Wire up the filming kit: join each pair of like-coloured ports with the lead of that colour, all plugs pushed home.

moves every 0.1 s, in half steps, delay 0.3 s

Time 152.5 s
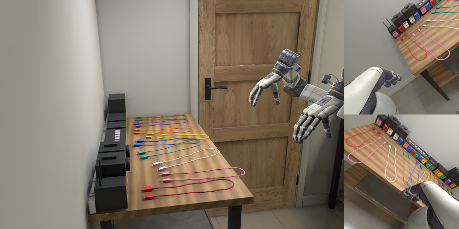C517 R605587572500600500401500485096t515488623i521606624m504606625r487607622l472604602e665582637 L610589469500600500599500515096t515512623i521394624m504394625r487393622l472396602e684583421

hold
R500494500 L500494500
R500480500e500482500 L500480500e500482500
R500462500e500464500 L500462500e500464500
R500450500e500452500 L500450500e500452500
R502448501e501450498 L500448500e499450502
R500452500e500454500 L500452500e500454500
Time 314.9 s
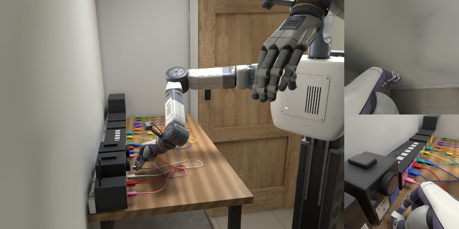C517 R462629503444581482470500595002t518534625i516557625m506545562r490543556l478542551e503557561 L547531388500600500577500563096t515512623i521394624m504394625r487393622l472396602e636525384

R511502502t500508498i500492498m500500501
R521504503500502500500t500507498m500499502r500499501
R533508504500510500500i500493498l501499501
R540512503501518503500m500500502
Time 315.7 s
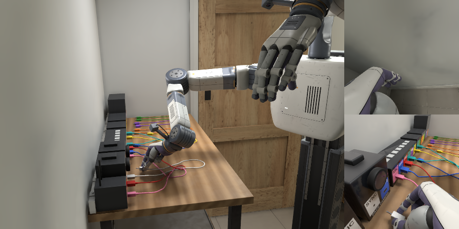C517 R469631504442580487477500597002t517534625i516558626m506545564r490542557l479541552e503559559 L548531388500600500577500563096t515512623i521394624m504394625r487393622l472396602e636525384

R502512501i501494498m500500501r500499501
hold
Rl500500501
hold
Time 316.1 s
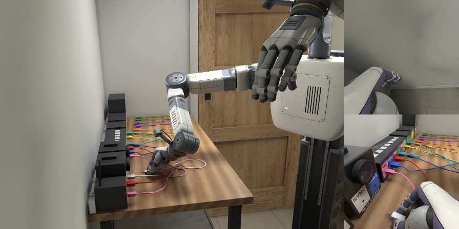C517 R473635505441580491486500599002t517534625i516558626m506544565r490542558l479541553e503562555 L547531388500600500577500563096t515512623i521394624m504394625r487393622l472396602e636525384

hold
Rt500504499i501496499
Rt500501500i500499500
Rt500498500i500502500
Rt500496500i499503500
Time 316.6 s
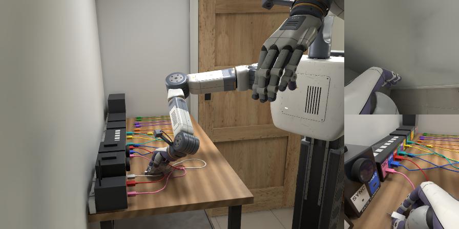C517 R473635505441580491485500599002t517534624i516558626m506544566r490541559l478541554e503563555 L548531388500600500577500563096t515512623i521394624m504394625r487393622l472396602e636525384

Rt500493500i499508500m500500501r500500501
Rt499489500i499512500m500499503r500499503l500500502
Rt499493500m500498504r500498503
Rm500499504r500498503
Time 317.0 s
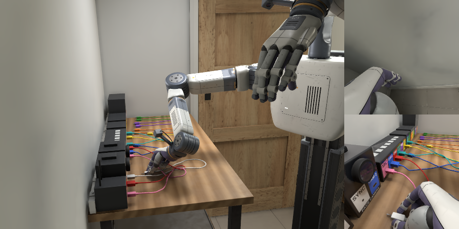C517 R473635505441580491485500599005t516532625i516560626m506544566r490541559l478541554e503562555 L548531388500600500577500563096t515512623i521394624m504394625r487393622l472396602e636525384

Ri500501500m500499503r500500502l500500502
Rm500500502r500500502
Rm500500502r500500502
Rr500500502l500500501
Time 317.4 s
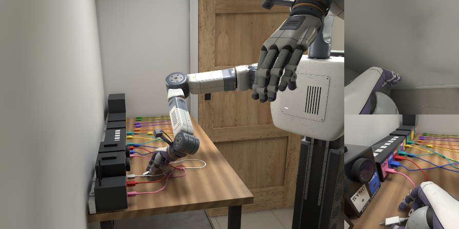C517 R473635505441580491485500599019t516523625i515571626m507543570r490539562l478541556e503562555 L548531388500600500577500563096t515512623i521394624m504394625r487393622l472396602e636525384

Rm500501502r500501502l501499502
hold
R500498500
Rl500499501
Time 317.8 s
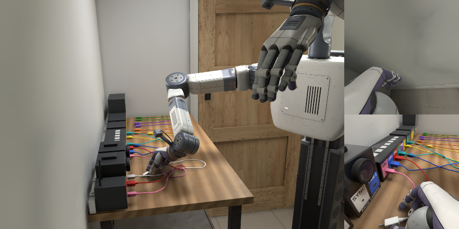C517 R473635505441580491485500599019t515523625i515571626m507543573r490539565l478541557e503563555 L548531388500600500577500563096t515512623i521394624m504394625r487393622l472396602e636525384

R500496500
R500496500
R500490500
R505478499
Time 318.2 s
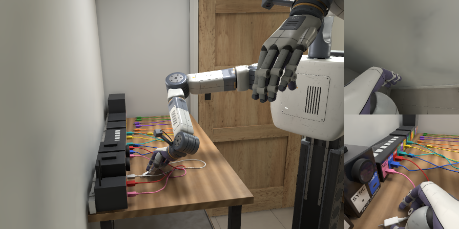C517 R473635505441580491485500599020t515523625i515571626m507543574r490540566l479539559e503562555 L548531388500600500577500563096t515512623i521394624m504394625r487393622l472396602e636525384

R514470497
R524472496e499484495
R525482497e498482492
Re498484492
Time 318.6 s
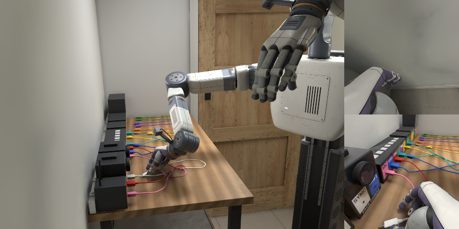C517 R473633505441580491485500599020t515523625i515571626m507543574r490540566l479539560e503561556 L547531388500600500577500563096t515512623i521394624m504394625r487393622l472396602e636525384

hold
R500500500
hold
hold
